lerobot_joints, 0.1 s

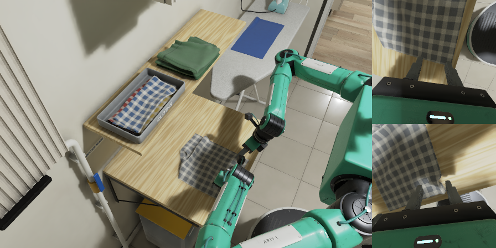R joints 73 27 -95 129 -132 88 -63, 436 -26 61, 36 12 -93, -21 -96 -20, 50. L joints 98 53 -121 136 57 -60 2, 437 183 63, 28 -16 -95, -96 -1 -28, 50. Torso joints 671. Base. Camera 285 716 1110, 32 -55 -77, -87 -50 -1
{"right_j1.pos": 73.3, "right_j2.pos": 27.3, "right_j3.pos": -95.0, "right_j4.pos": 128.9, "right_j5.pos": -131.5, "right_j6.pos": 87.5, "right_j7.pos": -63.1, "right_grip.pos": 46, "left_j1.pos": 97.5, "left_j2.pos": 52.9, "left_j3.pos": -120.7, "left_j4.pos": 136.2, "left_j5.pos": 56.6, "left_j6.pos": -59.8, "left_j7.pos": 1.9, "left_grip.pos": 45, "t1.pos": 671.2, "forward.pos": 0.0, "left.pos": 0.0, "turn_left.pos": 0.0}

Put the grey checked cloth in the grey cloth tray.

{"right_j1.pos": 72.2, "right_j2.pos": 27.7, "right_j3.pos": -92.0, "right_j4.pos": 126.9, "right_j5.pos": -128.5, "right_j6.pos": 87.6, "right_j7.pos": -58.3, "right_grip.pos": 46, "left_j1.pos": 98.4, "left_j2.pos": 52.3, "left_j3.pos": -120.3, "left_j4.pos": 134.1, "left_j5.pos": 60.9, "left_j6.pos": -59.2, "left_j7.pos": -1.0, "left_grip.pos": 45, "t1.pos": 671.2, "forward.pos": 0.0, "left.pos": 0.0, "turn_left.pos": 0.0}
